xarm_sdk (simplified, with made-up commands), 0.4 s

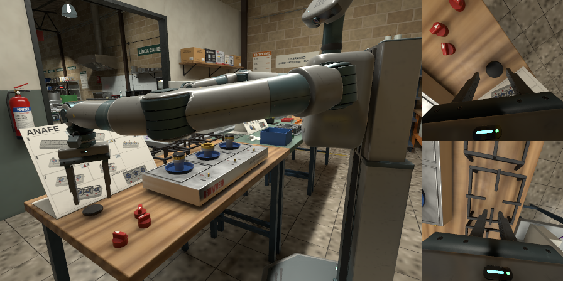R 727 -249 112, 0 0 -100, 98 -22 0, 31. L 741 438 53, -1 -1 -100, 72 70 -1, 78. Base. Camera 166 920 375, 34 -91 -23, -94 -34 -3
right.set_servo_cartesian([726.5, -249.2, 112.0, -179.8, 0.1, 77.5])
right.set_gripper_position(207)
left.set_servo_cartesian([740.6, 438.0, 53.4, -179.3, -0.2, 134.2])
left.set_gripper_position(520)
base.move(0.0, 0.0, 0.0)

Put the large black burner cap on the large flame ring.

right.set_servo_cartesian([726.6, -248.9, 111.1, -180.3, 0.1, 77.5])
left.set_servo_cartesian([745.7, 444.4, 39.0, -179.9, 0.0, 135.7])
left.set_gripper_position(540)
base.move(-0.1, 0.1, 0.0)
